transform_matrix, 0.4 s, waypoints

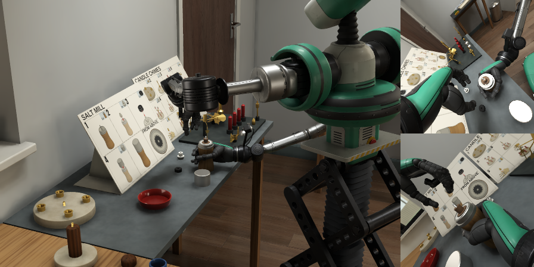R 426 285 65, 2 99 -10, 100 -1 5, 0, tips 15 36 121, 21 59 124, 5 40 115, -12 51 120, -28 93 108. L 451 292 165, 0 0 -100, -49 87 0, 44, tips 15 -17 124, 24 -76 125, 6 -76 125, -10 -40 66, -22 -40 59. Base. Camera -1098 1409 899, 75 -56 -37, -60 -80 0
right matrix: -0.046 0.999 0.018 0.426 0.103 -0.013 0.995 0.285 0.994 0.047 -0.102 0.065; gripper: 0.000; thumb: 0.015 0.036 0.121; index: 0.021 0.059 0.124; middle: 0.005 0.040 0.115; ring: -0.012 0.051 0.120; little: -0.028 0.093 0.108
left matrix: -0.874 -0.486 0.001 0.451 -0.486 0.874 0.002 0.292 -0.002 0.002 -1.000 0.165; gripper: 0.044; thumb: 0.015 -0.017 0.124; index: 0.024 -0.076 0.125; middle: 0.006 -0.076 0.125; ring: -0.010 -0.040 0.066; little: -0.022 -0.040 0.059
base: 0.000 0.000 0.000

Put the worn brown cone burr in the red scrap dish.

right matrix: -0.046 0.999 0.019 0.427 0.106 -0.014 0.994 0.285 0.993 0.048 -0.105 0.065; thumb: 0.015 0.064 0.109; index: 0.021 0.044 0.119; middle: 0.005 0.037 0.113; ring: -0.012 0.050 0.119; little: -0.027 0.093 0.108
left matrix: -0.874 -0.485 -0.003 0.422 -0.485 0.874 -0.001 0.246 0.003 0.001 -1.000 0.158; index: 0.024 -0.077 0.125; ring: -0.010 -0.041 0.065; little: -0.021 -0.040 0.059
